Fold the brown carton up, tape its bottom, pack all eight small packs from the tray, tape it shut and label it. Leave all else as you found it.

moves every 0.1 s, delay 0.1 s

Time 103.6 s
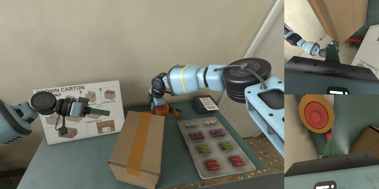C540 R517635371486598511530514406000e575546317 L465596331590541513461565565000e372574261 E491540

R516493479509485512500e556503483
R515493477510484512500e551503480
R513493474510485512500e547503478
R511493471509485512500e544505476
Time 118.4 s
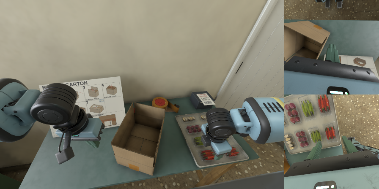C540 R577632309527596504514500401068e629548286 L459602300511599508401511510000e379548275 E491540

L500494491512516504500
L500496494508510503500
hold
hold
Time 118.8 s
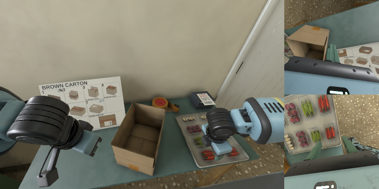C540 R577632309527596504514500401068e630548285 L459599296509597522405502532000e378545274 E491540

hold
R502518503e498511502
R505535505500501499500e496519505
R505538503e493518508
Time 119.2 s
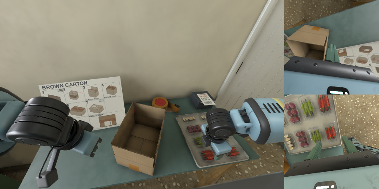C540 R577635310527596504514500401068e629550286 L459599297508597523406500533000e379545275 E491540

R502533502500500500500
R500528501
R499522500500500500487
R500513499
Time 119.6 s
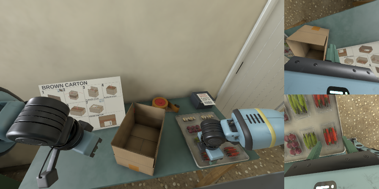C540 R578648310528596503513500401068e626557289 L459599296508597522406500533000e378545274 E491540

hold
hold
R501500500
R500489500
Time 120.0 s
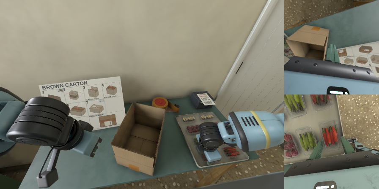C540 R578653310528596503513500401058e625558290 L459599296508597522406500533000e379545275 E491540

R500474500
R499456500
R496445501500498501500e510478488
R485444504500494501500e502476498
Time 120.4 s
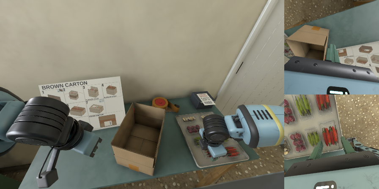C540 R578638310527596504514500401058e628554287 L459599296508597522406500533000e378545275 E491540

R474448508501490500500e491478511
R462452512502485501500e481478521
R454455514502482502500
R452459514502481502500
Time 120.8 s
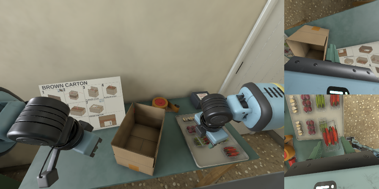C540 R565616315524597511532503405058e626544290 L459599296508597522405500533000e378545275 E491540

R451464515502480502500 L500500500
R448472516503479502500
R445480516503478502500e461484524
R443489517503478503500e459487522
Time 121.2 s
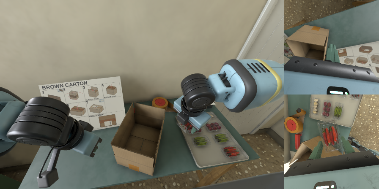C540 R542602321516596521559507420058e611535302 L459599297508597522406500533000e378545275 E491540

R440495517503477503500
R439500517503476503500
R439501518503475503500
R439501518504475503500
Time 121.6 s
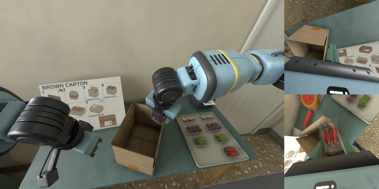C540 R516600329504596528583512446058e592532311 L459599297508597522405500533000e379545275 E491540

R443501516504478503500e462504510
R465501510502486502500e477502505
R488501503e494501502
hold
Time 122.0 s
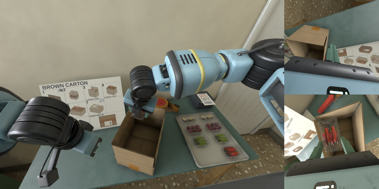C540 R497600334494595531594516470058e577534316 L459599297508597522406500533000e379545275 E491540

hold
hold
hold
R500501501
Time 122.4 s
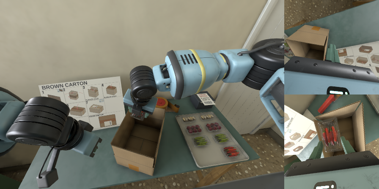C540 R497600334493595531594517470058e577534316 L459599296508597523406500533000e379545275 E491540

hold
hold
hold
R499525503501500501500
R497550506501500502500
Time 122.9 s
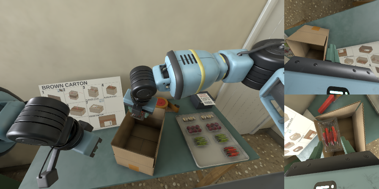C540 R497600334493595531594517470058e577534316 L459599296508597522406500533000e378545275 E491540

R496561506501500503500
R496559506501500503500e494533503
R497556505501500502500e493531501
R497552505501500502500e493531500
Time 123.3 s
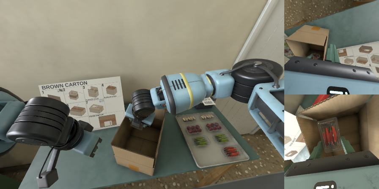C540 R495624337490594532593520470058e574548317 L459599296508597522406500533000e378545274 E491540

R497547505501500502500
R497541504501500502500
R498529503
R499519501500499501510
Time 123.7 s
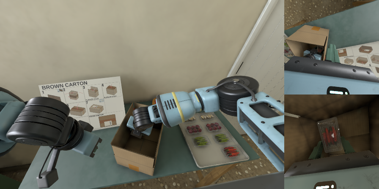C540 R494645339487594533593523470058e571561317 L459599296508597522406500533000e379545275 E491540

R500509500500499501508
R500503500
hold
R500497500
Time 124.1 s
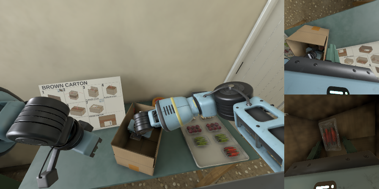C540 R494650339486593533593524471066e571564317 L459599296508597522406500533000e378545275 E491540

R501483498500500499500
R502466497
R503450496499501498500e507467502
R504441494499501497500e507460501
